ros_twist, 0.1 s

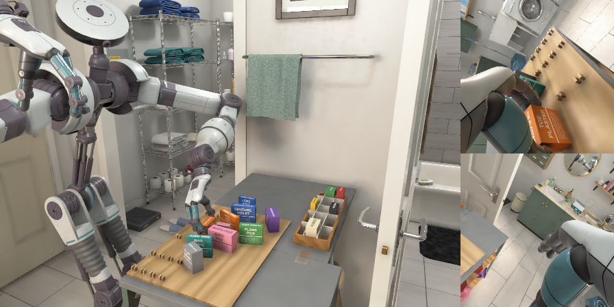R 405 -563 1390, 0 0 -100, 100 0 0, 119, tips 21 -14 152, 30 130 154, 6 130 155. L 515 -68 889, 42 -3 -91, 7 100 0, 69, tips 21 -13 153, 34 -102 155, 9 -102 155. Base. Camera 951 -1081 1490, -31 90 -29, 95 32 -1

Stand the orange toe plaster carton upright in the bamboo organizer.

right_twist: {linear: {x: 0.000, y: 0.000, z: 0.000}, angular: {x: 0.00, y: 0.00, z: 0.00}}
right_gripper: {position: 0.119}
right_thumb: {thumb_x: 0.000, thumb_y: 0.000, thumb_z: 0.000}
right_index: {index_x: 0.000, index_y: 0.000, index_z: 0.000}
right_middle: {middle_x: 0.000, middle_y: 0.000, middle_z: 0.000}
left_twist: {linear: {x: 0.000, y: 0.000, z: 0.000}, angular: {x: 0.00, y: 0.00, z: 0.00}}
left_gripper: {position: 0.052}
left_thumb: {thumb_x: 0.005, thumb_y: -0.054, thumb_z: 0.000}
left_index: {index_x: -0.004, index_y: 0.023, index_z: 0.001}
left_middle: {middle_x: 0.000, middle_y: 0.022, middle_z: -0.008}
cmd_vel: {linear: {x: 0.000, y: 0.000}, angular: {z: 0.00}}
